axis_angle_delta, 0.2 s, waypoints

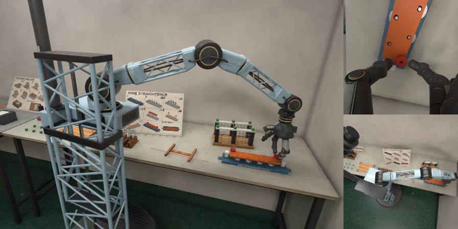R 401 -819 83, 0 -1 -100, 92 39 0, 34, tips 0 -30 176, 30 124 157, 0 28 178, -30 124 157. Base. Camera -694 -687 653, 85 38 -36, 41 -91 2

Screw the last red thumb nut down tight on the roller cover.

position: 0.0 0.1 -0.1; rotation: -0.01 0.02 1.00 22.5; thumb: 0.0 0.1 0.0; index: 0.0 0.0 0.0; middle: 0.0 0.1 0.0; ring: 0.0 0.0 0.0
base: 0.0 0.0 0.0
